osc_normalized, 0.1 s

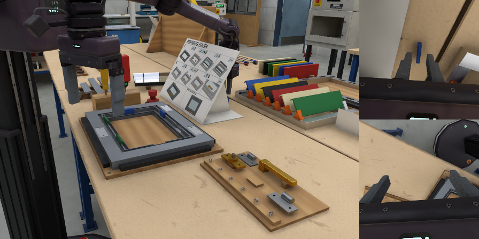R 376 -243 268, 0 0 -100, -96 26 0, 110. L 453 637 43, 0 0 -100, 52 86 0, 26. Base. Camera 706 -700 452, -31 87 -37, 94 33 0

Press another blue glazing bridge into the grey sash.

[0.000, 0.000, 0.000, 0.000, 0.000, 0.000, -1.00, 0.000, 0.000, 0.000, 0.000, 0.000, 0.000, 0.52, 0.000, 0.000, 0.000]
